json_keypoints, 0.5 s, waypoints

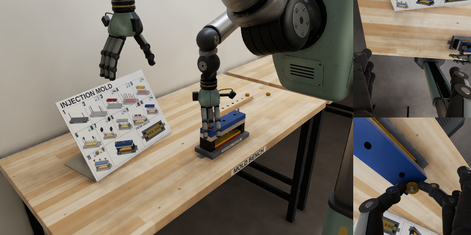R 403 57 127, -1 -1 -100, -76 65 0, 18, tips 0 -19 144, 23 80 144, 0 17 147, -23 79 145. L 438 350 412, 0 0 -100, 0 -100 0, 126, tips 0 76 145, 23 -74 147, 0 -74 147, -23 -74 147. Base. Camera -247 810 655, 66 -60 -45, -69 -73 -4
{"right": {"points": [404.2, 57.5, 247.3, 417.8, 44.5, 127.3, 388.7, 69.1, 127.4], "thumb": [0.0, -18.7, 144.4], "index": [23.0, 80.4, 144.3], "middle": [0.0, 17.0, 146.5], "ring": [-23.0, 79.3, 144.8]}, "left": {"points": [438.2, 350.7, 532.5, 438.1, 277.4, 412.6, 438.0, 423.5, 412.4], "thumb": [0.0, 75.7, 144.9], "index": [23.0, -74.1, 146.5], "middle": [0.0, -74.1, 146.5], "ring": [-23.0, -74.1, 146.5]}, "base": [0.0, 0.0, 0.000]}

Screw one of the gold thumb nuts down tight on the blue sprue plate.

{"right": {"points": [404.4, 58.0, 248.5, 411.5, 48.0, 128.6, 396.5, 65.7, 128.5], "thumb": [0.0, 0.3, 136.4], "index": [23.0, 79.3, 144.6], "middle": [0.0, -13.7, 131.7], "ring": [-23.0, 78.7, 144.9]}, "left": {"points": [438.6, 350.2, 532.7, 438.5, 277.1, 412.7, 438.4, 423.2, 412.6]}, "base": [0.1, -0.1, 0.000]}
